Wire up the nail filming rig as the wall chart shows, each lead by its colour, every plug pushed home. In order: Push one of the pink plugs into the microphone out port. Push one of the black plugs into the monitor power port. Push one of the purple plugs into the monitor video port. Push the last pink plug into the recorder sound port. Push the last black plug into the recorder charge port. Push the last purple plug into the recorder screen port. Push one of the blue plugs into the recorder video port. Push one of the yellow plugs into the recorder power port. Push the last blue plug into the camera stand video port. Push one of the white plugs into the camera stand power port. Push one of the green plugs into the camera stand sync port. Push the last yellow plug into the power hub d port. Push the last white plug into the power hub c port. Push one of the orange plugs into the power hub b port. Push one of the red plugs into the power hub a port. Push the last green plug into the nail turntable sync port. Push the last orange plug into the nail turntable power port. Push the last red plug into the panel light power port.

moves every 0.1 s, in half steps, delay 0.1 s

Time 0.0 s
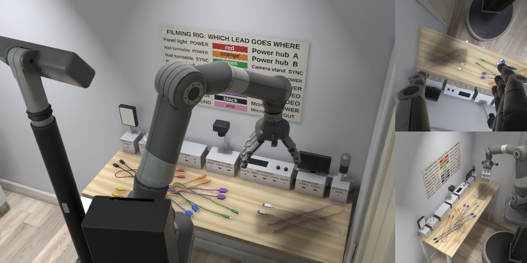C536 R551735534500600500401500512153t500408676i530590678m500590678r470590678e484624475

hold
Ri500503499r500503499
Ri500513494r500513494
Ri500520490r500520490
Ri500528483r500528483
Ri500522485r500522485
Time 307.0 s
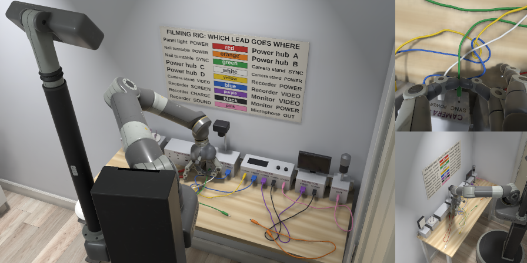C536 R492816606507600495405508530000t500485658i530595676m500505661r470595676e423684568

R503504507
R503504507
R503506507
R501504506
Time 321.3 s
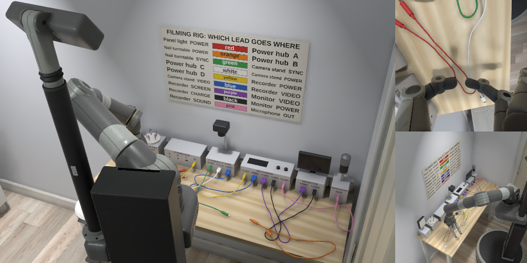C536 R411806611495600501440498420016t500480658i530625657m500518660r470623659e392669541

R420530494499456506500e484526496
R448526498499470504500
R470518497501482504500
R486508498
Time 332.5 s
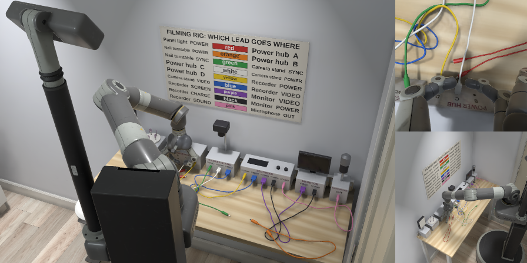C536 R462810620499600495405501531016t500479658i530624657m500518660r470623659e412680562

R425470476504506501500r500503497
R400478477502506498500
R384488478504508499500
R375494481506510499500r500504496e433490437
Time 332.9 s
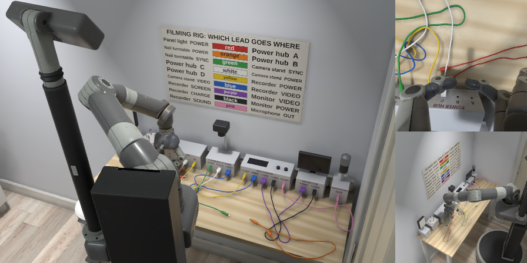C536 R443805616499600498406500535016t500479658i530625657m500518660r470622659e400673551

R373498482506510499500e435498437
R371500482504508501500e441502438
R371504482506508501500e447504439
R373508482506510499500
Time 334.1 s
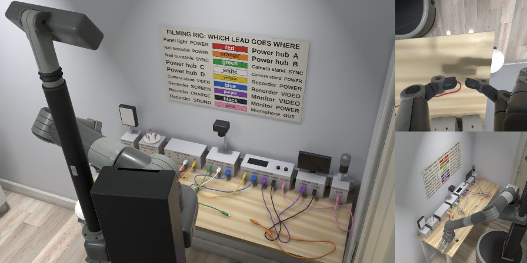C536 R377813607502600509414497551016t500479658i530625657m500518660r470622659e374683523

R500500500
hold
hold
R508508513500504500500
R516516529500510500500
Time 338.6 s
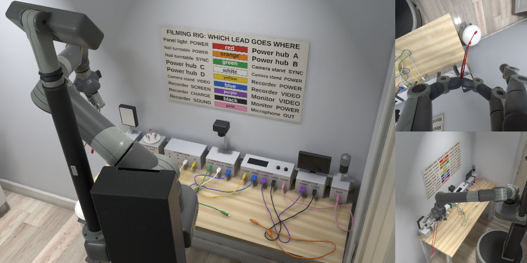C536 R378728627501597523434483573000t500489659i530594676m500507661r470595676e388647514

R498476502
R500486502
R500494500
R500498500502502500500
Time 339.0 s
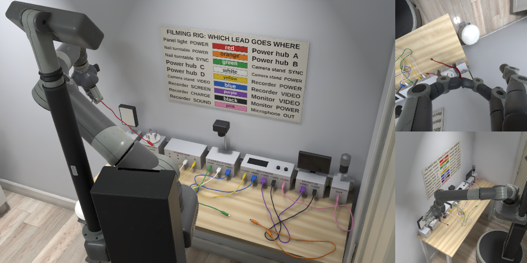C536 R377722628501597524434483573000t500489659i530594676m500507661r470595676e389645514

hold
R500500498500500500500
hold
hold
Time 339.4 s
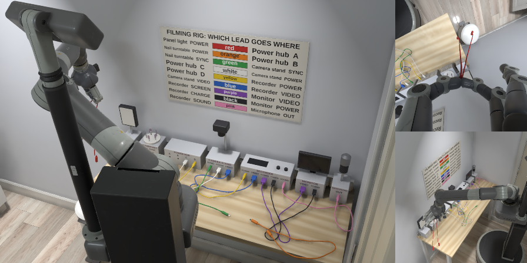C536 R377722628501597525435482574000t500489659i530594676m500507661r470595676e389645513

hold
hold
hold
hold
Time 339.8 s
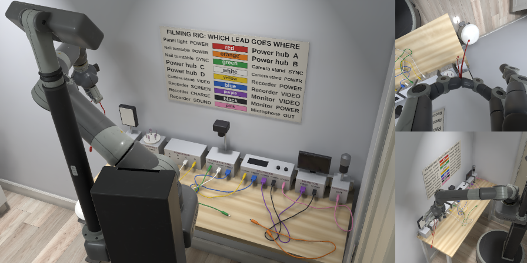C536 R377722628501597524435482574000t500489659i530594676m500507661r470595676e389645513

hold
hold
hold
hold
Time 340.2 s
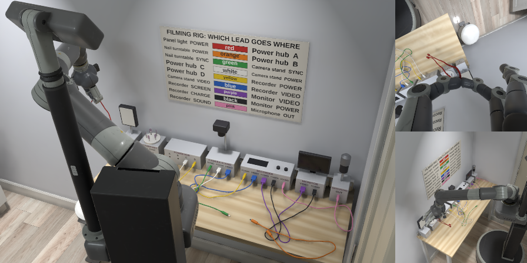C536 R377722628501597524435482574000t500489659i530594676m500507661r470595676e389645513

hold
hold
hold
hold
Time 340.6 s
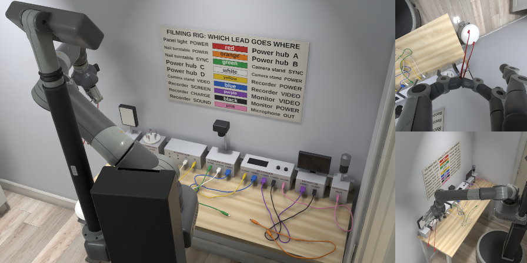C536 R377722628501597524435482574000t500489659i530594676m500507661r470595676e389645513

hold
hold
hold
hold
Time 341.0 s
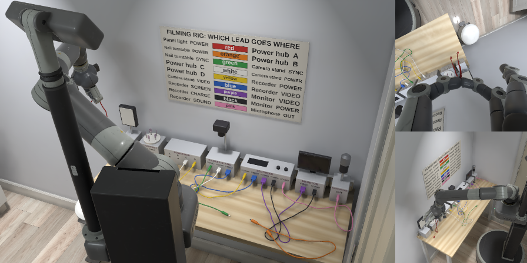C536 R377722628501597524435482574000t500489659i530594676m500507661r470595676e389645513

hold
hold
hold
hold
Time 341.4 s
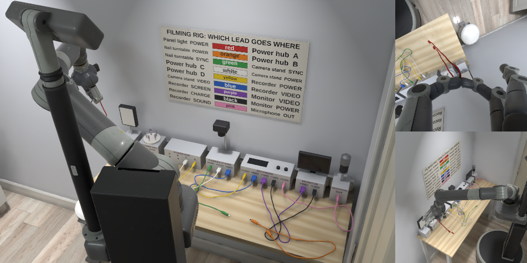C536 R377722628501597524435482574000t500489659i530594676m500507661r470595676e389645513

hold
hold
hold
hold
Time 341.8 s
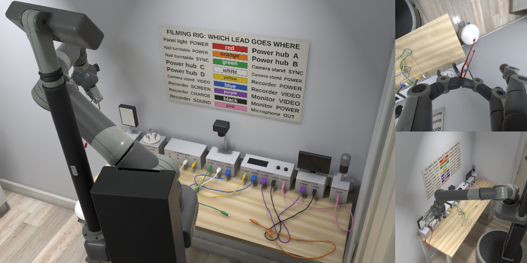C536 R377722628501597524435482574000t500489659i530594676m500507661r470595676e389645513

hold
hold
hold
hold
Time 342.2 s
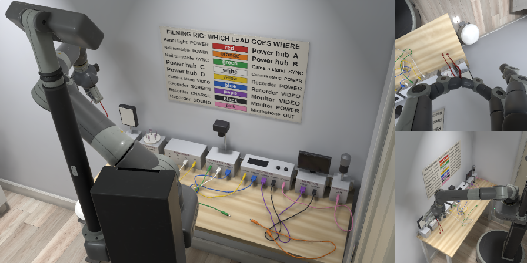C536 R377722628501597524435482574000t500489659i530594676m500507661r470595676e389645513

hold
hold
hold
hold
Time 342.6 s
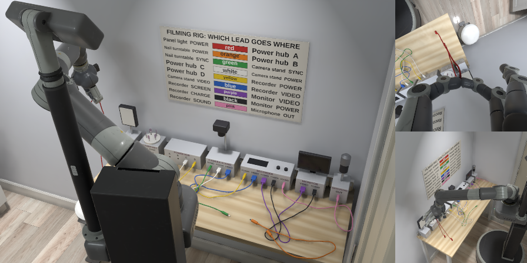C536 R377722628501597524435482574000t500489659i530594676m500507661r470595676e389645513

hold
hold
hold
hold
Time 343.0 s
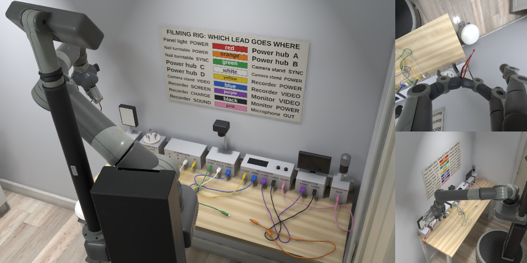C536 R377722628501597524435482574000t500489659i530594676m500507661r470595676e389645513

hold
hold
hold
hold
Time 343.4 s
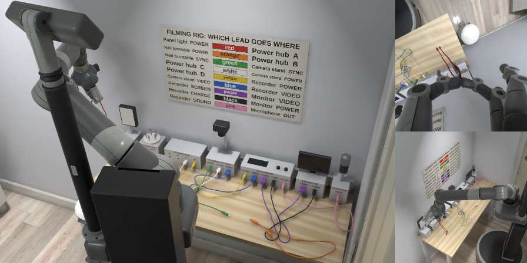C536 R377722628501597524435482574000t500489659i530594676m500507661r470595676e389645513

hold
hold
hold
hold
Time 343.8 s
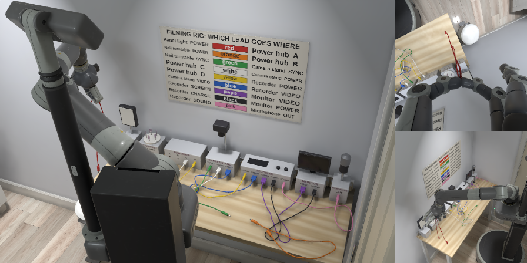C536 R377722628501597524435482574000t500489659i530594676m500507661r470595676e389645513

hold
hold
hold
hold
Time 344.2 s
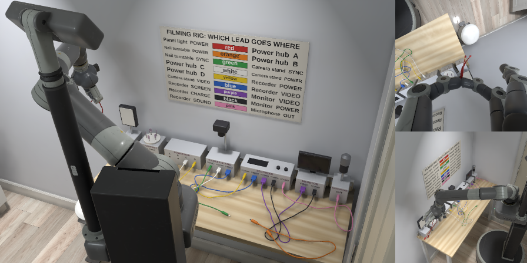C536 R377722628501597524435482574000t500489659i530594676m500507661r470595676e389645513

hold
hold
hold
hold
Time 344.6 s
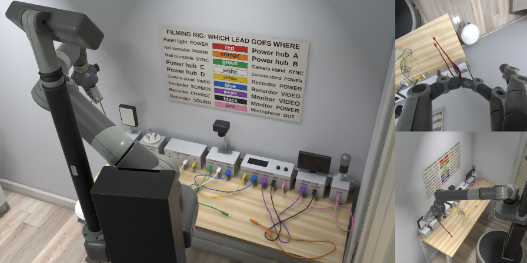C536 R377722628501597524435482574000t500489659i530594676m500507661r470595676e389645513

hold
hold
hold
hold
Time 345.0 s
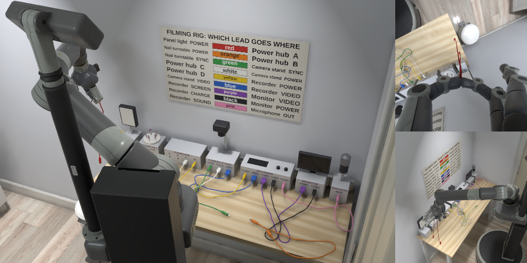C536 R377722628501597524435482574000t500489659i530594676m500507661r470595676e389645513

hold
hold
hold
hold
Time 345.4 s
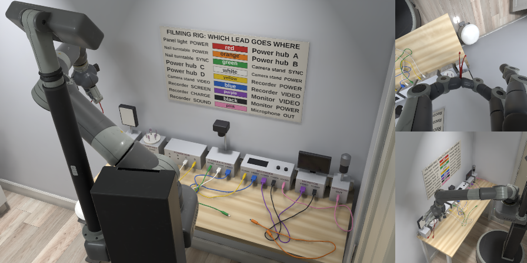C536 R377722628501597524435482574000t500489659i530594676m500507661r470595676e389645513

hold
hold
hold
hold
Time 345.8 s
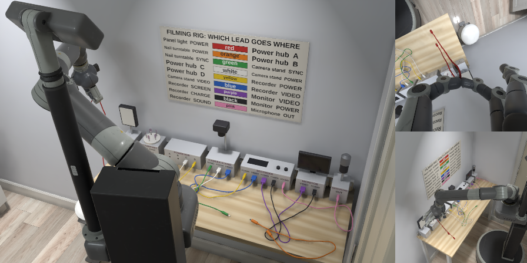C536 R377722628501597524435482574000t500489659i530594676m500507661r470595676e389645513

hold
hold
hold
hold
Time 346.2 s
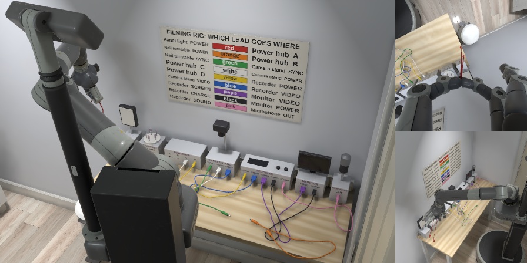C536 R377722628501597524435482574000t500489659i530594676m500507661r470595676e389645513

hold
hold
hold
hold
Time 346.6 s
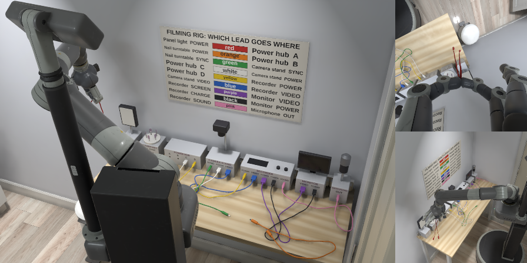C536 R377722628501597524435482574000t500489659i530594676m500507661r470595676e389645513

hold
hold
hold
hold
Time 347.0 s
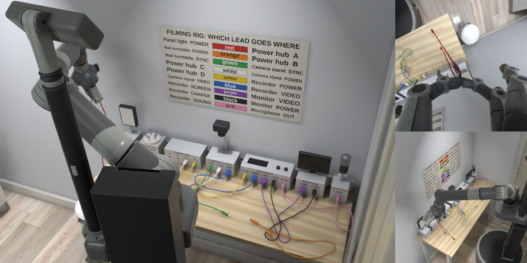C536 R377722628501597524435482574000t500489659i530594676m500507661r470595676e389645513

hold
hold
hold
hold
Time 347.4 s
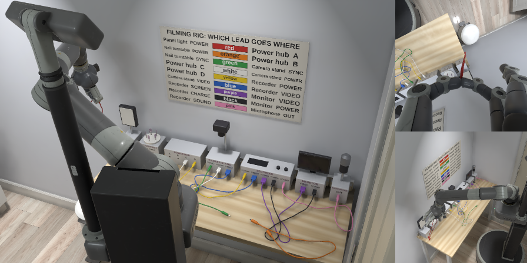C536 R377722628501597524435482574000t500489659i530594676m500507661r470595676e389645513

hold
hold
hold
hold
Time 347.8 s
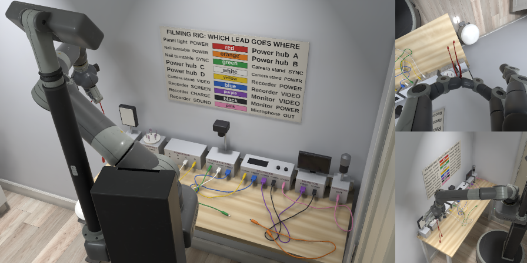C536 R377722628501597524435482574000t500489659i530594676m500507661r470595676e389645513

hold
hold
hold
hold
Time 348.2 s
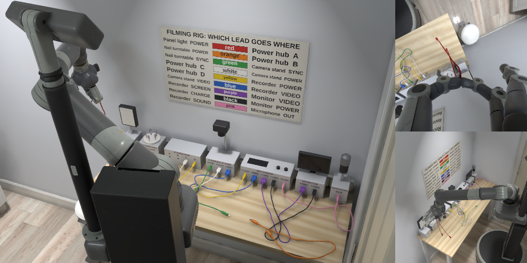C536 R377722628501597524435482574000t500489659i530594676m500507661r470595676e389645513

hold
hold
hold
hold
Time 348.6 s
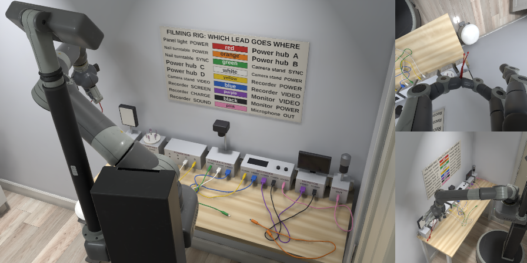C536 R377722628501597524435482574000t500489659i530594676m500507661r470595676e389645513

hold
hold
hold
hold
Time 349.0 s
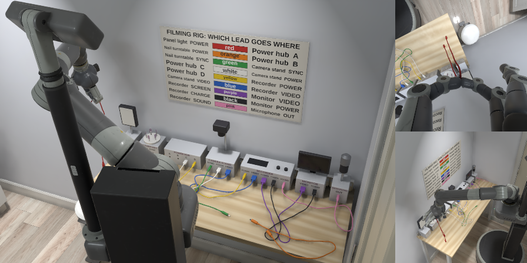C536 R377722628501597524435482574000t500489659i530594676m500507661r470595676e389645513

hold
hold
hold
hold
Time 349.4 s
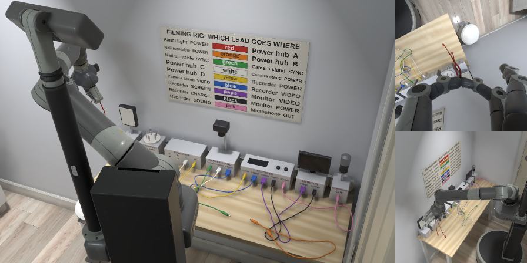C536 R377722628501597524435482574000t500489659i530594676m500507661r470595676e389645513

hold
hold
hold
hold
